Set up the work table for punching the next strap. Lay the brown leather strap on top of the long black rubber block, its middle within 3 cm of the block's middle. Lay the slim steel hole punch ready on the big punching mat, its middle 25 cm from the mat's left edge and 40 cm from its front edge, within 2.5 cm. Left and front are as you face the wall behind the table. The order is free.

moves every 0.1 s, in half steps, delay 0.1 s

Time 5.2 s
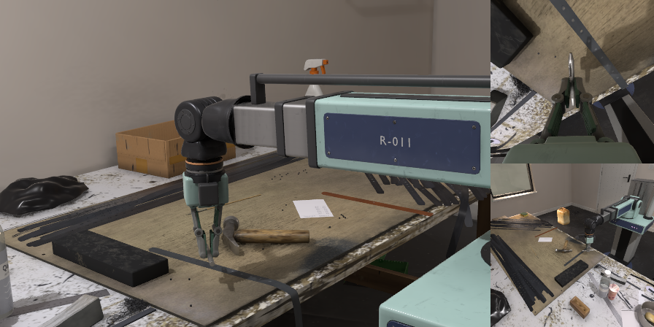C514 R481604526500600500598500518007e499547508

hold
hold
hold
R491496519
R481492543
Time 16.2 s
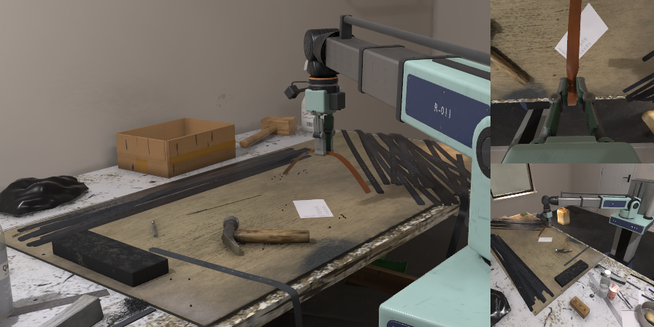C514 R537583614500600500567500574014e543528590

R372500428
R372500428
R372500428
R372500428
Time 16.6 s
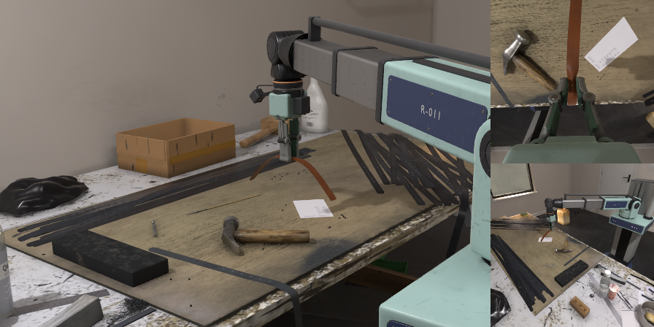C514 R517583603500600500567500574014e526528580

R372500428
R372500428
R374500428500502500500
R374500428
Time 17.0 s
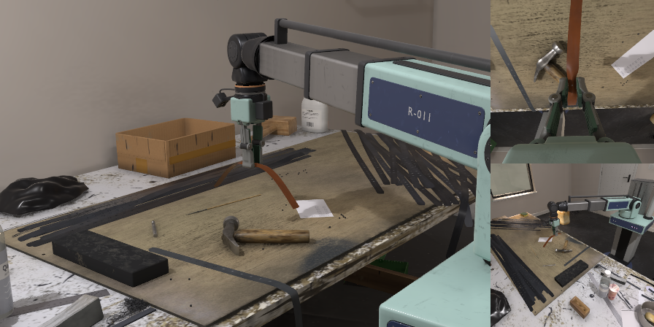C514 R497583592500600500567500574014e508528570

R372500428
R372500428
R372500428
R372500428
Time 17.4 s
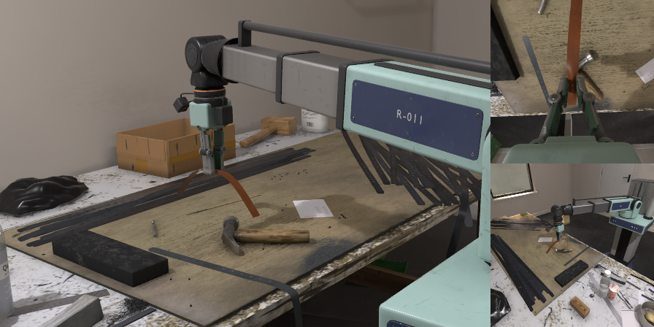C514 R477583580501600500568500573014e491528560

R372500428
R372500428
R372500428
R374500428
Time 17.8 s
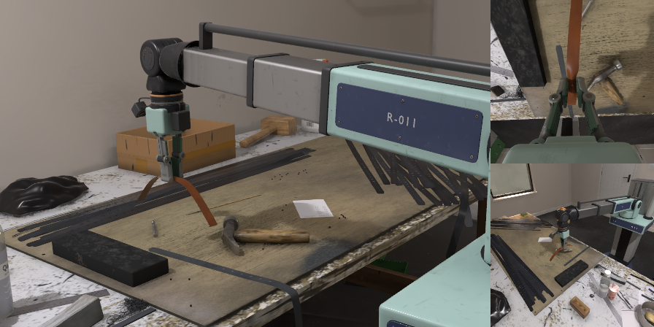C514 R457583569501600500568500573014e473528550

R374506428
R378520430
R394548439
R415576450500502502500
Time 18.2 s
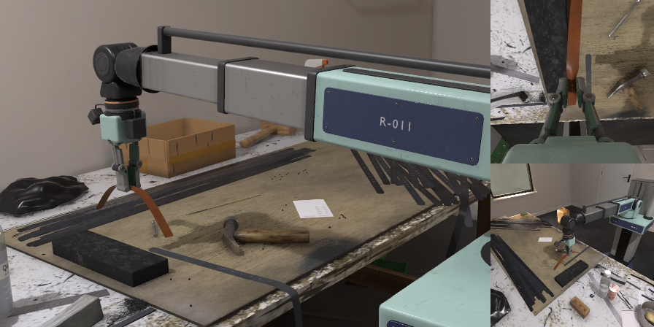C514 R438585558501600500568500573014e456530542

R446592468
R471594482
R489592491
R496586498
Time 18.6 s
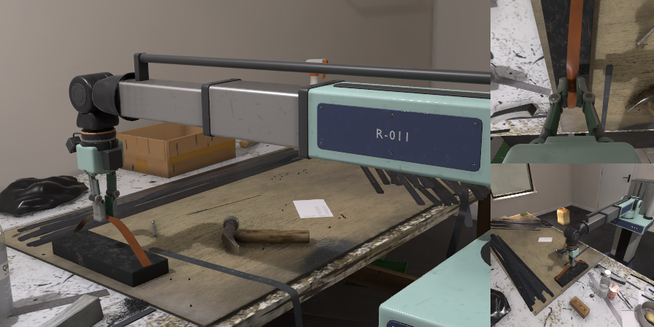C514 R431600554500600500569500573014e450543538

R500574498
R500560500
R500540500
hold
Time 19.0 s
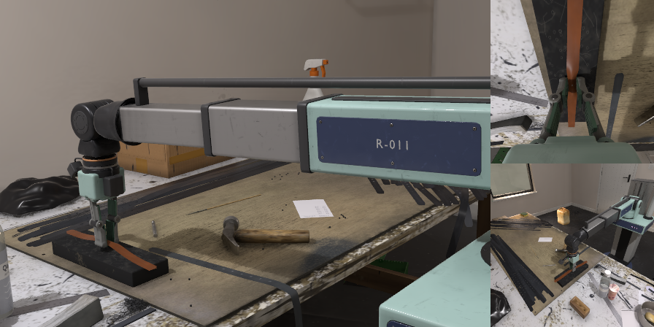C514 R431609554500600500569500573014e450550538

hold
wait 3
R500502500500500500520
hold
hold
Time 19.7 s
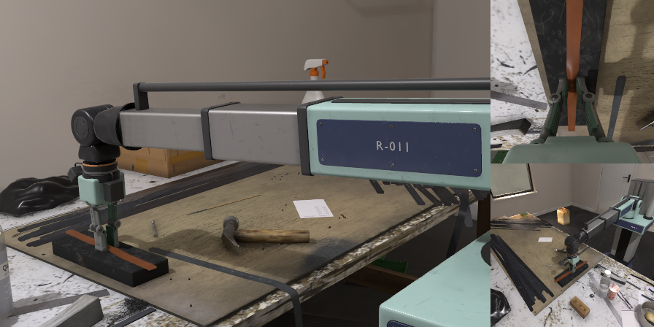C514 R430611554500600500569500573014e450553538

hold
hold
hold
R500492500
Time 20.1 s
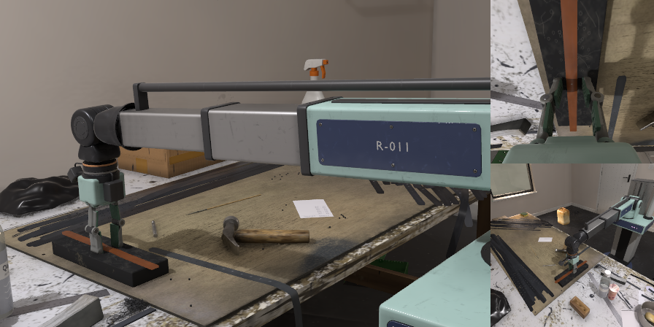C514 R430611554500600500569500573034e450553538

R500474500
R504448498500500500521
R509420493
R519402485500500500540
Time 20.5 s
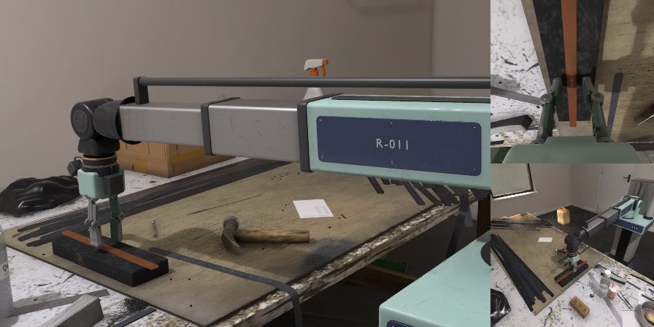C514 R431605554500600500569500573038e450547538

R532392474500500500540
R544396463500500500537
R555408453
R557426454
